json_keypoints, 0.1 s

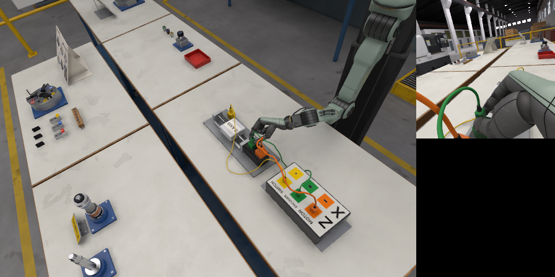R 643 -258 980, 71 -26 -66, -21 -97 16, 1, tips 26 44 148, 21 74 151, 9 54 75, -14 52 67. Base. Camera 1284 156 1955, -41 -48 -77, -63 76 -14
{"arm": {"points": [557.9, -227.0, 1058.8, 644.8, -247.7, 978.1, 640.4, -268.2, 981.4], "thumb": [25.6, 43.8, 147.7], "index": [21.0, 74.1, 151.4], "middle": [8.6, 54.4, 75.4], "ring": [-13.7, 52.2, 66.9]}, "base": [0.0, 0.0, 0.000]}

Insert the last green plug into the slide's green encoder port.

{"arm": {"points": [558.2, -226.4, 1059.0, 645.4, -247.4, 978.7, 641.3, -266.7, 981.8], "thumb": [25.2, 43.4, 147.8], "index": [20.2, 74.1, 151.6], "ring": [-13.7, 52.3, 66.8]}}
